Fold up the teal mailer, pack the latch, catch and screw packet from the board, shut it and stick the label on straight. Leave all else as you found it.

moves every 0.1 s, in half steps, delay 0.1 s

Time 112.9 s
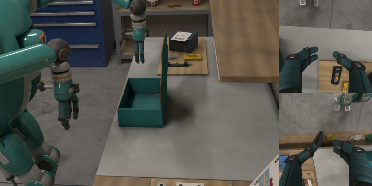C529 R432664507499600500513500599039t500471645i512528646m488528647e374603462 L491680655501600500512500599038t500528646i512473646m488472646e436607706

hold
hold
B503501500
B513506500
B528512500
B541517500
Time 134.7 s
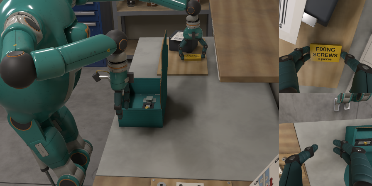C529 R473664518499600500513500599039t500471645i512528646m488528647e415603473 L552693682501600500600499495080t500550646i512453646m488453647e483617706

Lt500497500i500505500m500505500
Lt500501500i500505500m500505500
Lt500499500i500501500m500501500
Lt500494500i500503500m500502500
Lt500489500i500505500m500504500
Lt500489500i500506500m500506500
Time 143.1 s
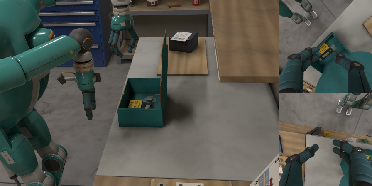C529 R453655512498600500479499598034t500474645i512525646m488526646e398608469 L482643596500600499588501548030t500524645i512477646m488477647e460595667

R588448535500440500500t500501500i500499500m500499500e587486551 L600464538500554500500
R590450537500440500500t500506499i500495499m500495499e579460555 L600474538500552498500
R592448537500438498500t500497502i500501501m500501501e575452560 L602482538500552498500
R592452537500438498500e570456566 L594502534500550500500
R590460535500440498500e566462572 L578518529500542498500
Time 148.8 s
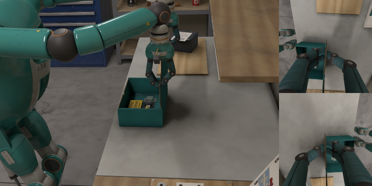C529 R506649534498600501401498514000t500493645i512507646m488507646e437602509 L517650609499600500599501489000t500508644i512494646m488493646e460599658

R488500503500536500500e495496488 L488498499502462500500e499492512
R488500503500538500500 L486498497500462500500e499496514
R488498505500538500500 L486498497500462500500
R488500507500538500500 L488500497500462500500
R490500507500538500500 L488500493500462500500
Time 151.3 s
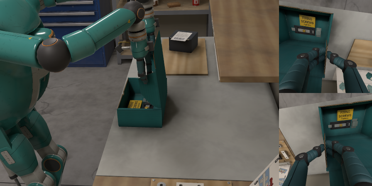C529 R492652546516599498523499597000t500492645i512506646m488507646e430606496 L501651601518598497503502600000t500508644i512495646m488494646e459599672

R462528504496500464500 L464526504494500464500
R464530502494496464500 L466530506496504464500
R466534502494496466500 L468532506498506464500
R470536500492494465500 L472534506498506464500
R470538500490494465500 L474536504500506464500
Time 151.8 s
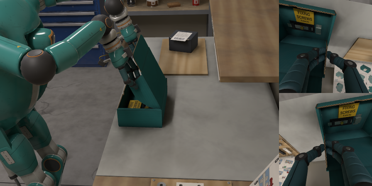C529 R483659547547588493522496597000t500492645i512506646m488507646e421611485 L492658602549587492506505600000t500508644i512495645m488494646e457602682

R474538498490494465500 L476536505500506464500
R478536499492494467500 L478534505500506466500
R486524499493496480500 L486522503501504478500
R496510500496498492500 L496508500500502492500
hold
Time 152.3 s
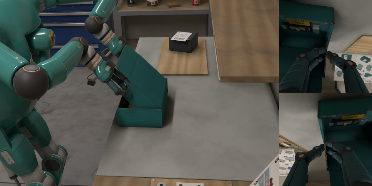C529 R478666547568573489517499599000t500492645i512506646m488507646e418618483 L487665603570571490512503599000t500508644i512495646m488494646e457608682

hold
Lt500484492i500511495m500514494
Lt500494497i500504498m500505498
Lt500501500i500499500m500499500
Lt500502500i500498500m500498500
Lt500503500i500497500m500497500
Lt500503500i500496500m500496500
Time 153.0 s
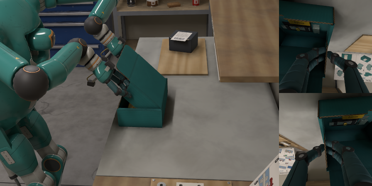C529 R478666547568572489516499599000t500492645i512506646m488507646e417618483 L487665603569571489512504599001t500511645i512493646m488492646e457608682

Lt500509500i500489500m500490500
Lt500511500i500490501
Lt500507500
Lt500502500m500496500
L498498502i500498500
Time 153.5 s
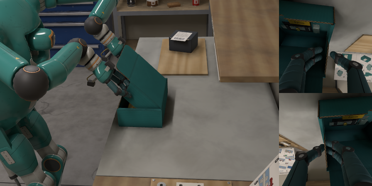C529 R478666547568572489516499599000t500492645i512506646m488507646e417618483 L487665603569571489512503599022t500522645i512483646m488483646e457609682

L484484503
L470468506t500504500i500494500m500494500
L469466516t500513500i500486500m500486500e497472510
L476470529t500521500i500478500m500479500
L487478547t500526500i500474500m500474500
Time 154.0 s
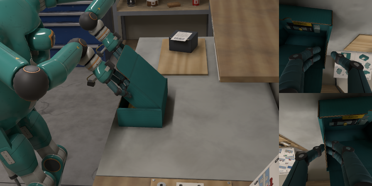C529 R478666547568572489516499599000t500492645i512506646m488507646e418618483 L482659605569571489512504599037t500528645i512474647m488474646e456604685

L496486560498500502500t500521500i500479500m500479500
R500502500 L503494556492498508500
L505498544481496515500t500505500
L509502525471494524500
L509504511460492532500
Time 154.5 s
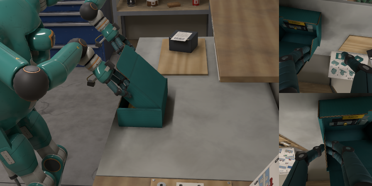C529 R478666547568572489516499599000t500492645i512506646m488507646e418618483 L481656618564575483509514599084t500552645i512450647m488450647e447601704

L510504503456492533500i500499500
L510506501454492535500
L512506501454492535500
L512506501454490535500e464500536
L510506499454492535500
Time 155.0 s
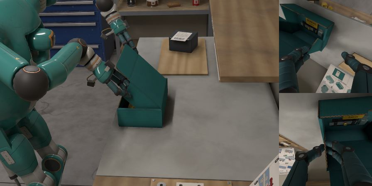C529 R478666547568572489516499599000t500492645i512506646m488507646e417618483 L484658619541579455491552585085t500552645i512449647m488450647e436601717

L510506499454492535500
L510510501454490535500
L510508501454490533500
L510508499452492535500
L510508499452492535500
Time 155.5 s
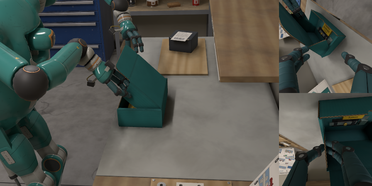C529 R478666547568572489516499599000t500492645i512506646m488507646e417618483 L486659618522564427464575555085t500552645i512449647m488450647e431609722

L510508499454492535500
L508508496454492535500
L508510494454492535500
L507510490458492532500e481598487
L508512474471494522500e489588475
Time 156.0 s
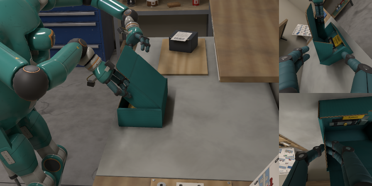C529 R478666547568572489516499599000t500492645i512506646m488507646e417618483 L489661617512534407436574519085t500552645i512449647m488450647e426632721

L506514460483496513500e504564470
L506506468e507532478
Le502512492
hold
hold
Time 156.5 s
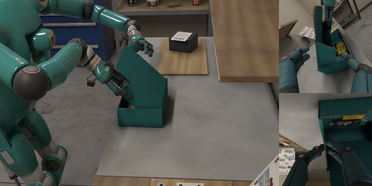C529 R478666547568572489516499599000t500492645i512506646m488507646e417618483 L490663611512525404430570509085t500552645i512449647m488450647e427640717

hold
hold
hold
L500502500
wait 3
L503504484
L504508468500502500500
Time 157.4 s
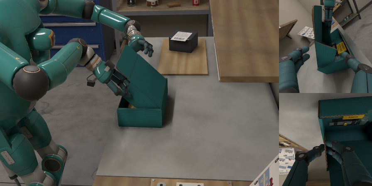C529 R478666547568572489516499599000t500492645i512506646m488507646e417618483 L490664610512525404430570509085t500552645i512449647m488450647e427641716

L506512462
L506510466
L503506478500500498500
hold
L500500500
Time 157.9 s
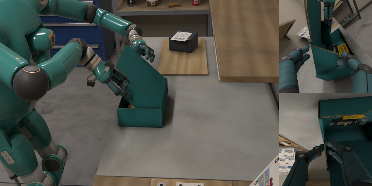C529 R478666547568572489516499599000t500492645i512506646m488507646e417618483 L491666604511525404430571510085t500552645i512449647m488450647e430643712

L500500500t500495500i500504500m500504500
Li500505500m500505500
Lm500505500
Li500505500m500505500
Lt500498500i500505500m500505500
Li500505500m500505500
Lt500498500i500505500m500505500
Lt500497500i500505500m500505500
Lt500495500i500505500m500505500
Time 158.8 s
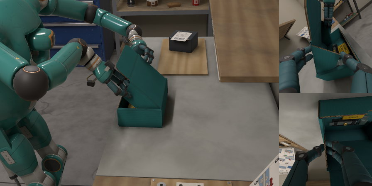C529 R478666547568572489516499599000t500492645i512506646m488507646e417618483 L491666603511525404430571510068t500545645i512460647m488460646e430643712

Lt500495500i500505500m500505500
Lt500495500i500505500m500501500
Lt500495500i500499500m500499500
Lt500499500i500501500m500501500
Lt500494499i500506499m500506499
Lt500489498i500512498m500512498
Lt500483497i500515497m500515498
hold
Lt500483497i500515498m500515498
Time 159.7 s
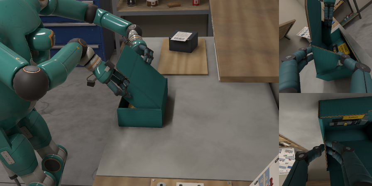C529 R478666547568572489516499599000t500492645i512506646m488507646e417618483 L491666603512524404430571510057t500538645i512463646m488463646e430643712

Lt500484497
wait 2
Rt500512495i500492497m500490496
Rt500499500i500499500m500499500
Rt500498500i500501500m500501500
Rt500498500i500503500m500503500
Rt500497499i500504499m500504499
Rt500492500i500509500m500509500
Rt500490500i500510500m500510500
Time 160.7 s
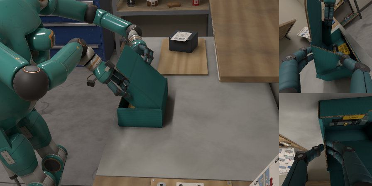C529 R478666547568572489516499599004t500488645i512509646m488510646e418618483 L491666603512524404430571509057t500537645i512464646m488464646e430644712

Rt500493501
Rm500504500
Rt500499500
R492490502
R476474503i500501500
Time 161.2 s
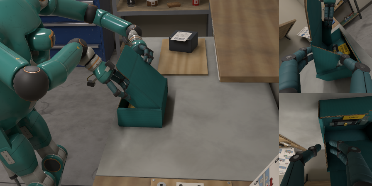C529 R478666547568573489516499599021t500480646i512518646m488519646e418617483 L491666603512524404430571509057t500537645i512464646m488464646e430644712

R464464496t500492500i500509500m500508500
R463464480t500486500i500515500m500514500
R468470462500498502500i500513500e460460464
R473474444498496502500
R483476445492486506500
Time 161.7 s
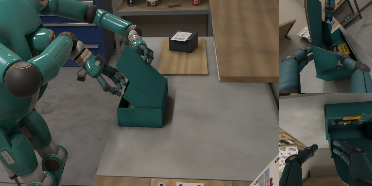C529 R469657542568573490515500599046t500468645i512531646m488531647e409609475 L491666603512524404430571509057t500537645i512463646m488464646e430644712

R496472462485472511500
R509466482479460515500
R516464495475452517500
R518464499473448516500
R518462499473448516500
